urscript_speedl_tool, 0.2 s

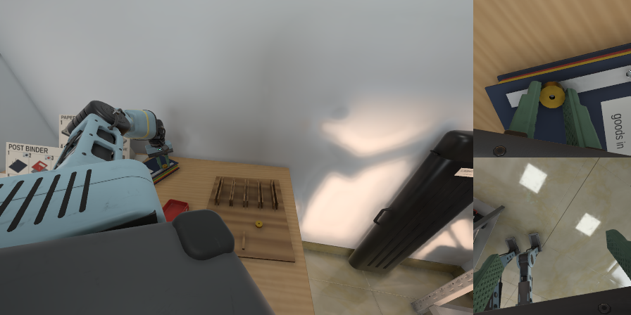R 505 227 -197, 0 100 0, 56 0 -83, 110. L -373 475 666, 0 100 0, -85 0 -52, 25. Base. Head 56 33. Camera 534, 0 54 84, 100 0 0

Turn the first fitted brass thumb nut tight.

speedl(in_tool([0.000, 0.000, 0.000, 0.00, 0.00, 0.00]), a=5) # right
rq_move(0) # right
speedl(in_tool([-0.004, 0.003, 0.000, 0.01, -0.02, 1.97]), a=5) # left
rq_move(255) # left
set_base([0.000, 0.000, 0.00])
set_head([0.00, 0.00])
